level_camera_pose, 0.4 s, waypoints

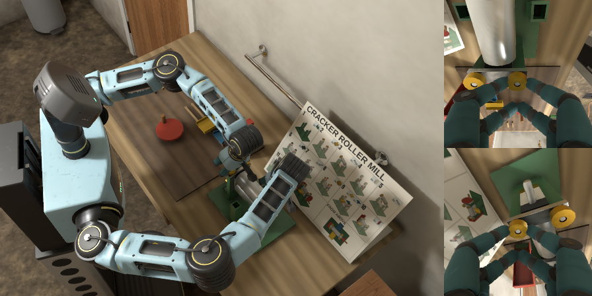R 147 1104 629, -9 94 32, -96 0 -26, 20, tips 19 -18 131, 19 18 131, -19 6 127, -19 -6 127. L 13 1105 706, -20 94 27, -82 -1 -58, 20, tips 18 17 130, 19 -19 131, -19 -7 127, -19 6 127. Base. Camera 2119, 0 82 57, 100 1 0
R537776407491594532404500474020t500500500i500500500m500500500r500500500 L503776426480594527418499442020t500500500i500500500m500500500r500500500 B500500500

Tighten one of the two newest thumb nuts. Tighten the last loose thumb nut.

R538776407505594534401500515005t500510497i500484494m500495498r500504498 L505776427493594533402500480005t500490496i500517493m500504498r500496498
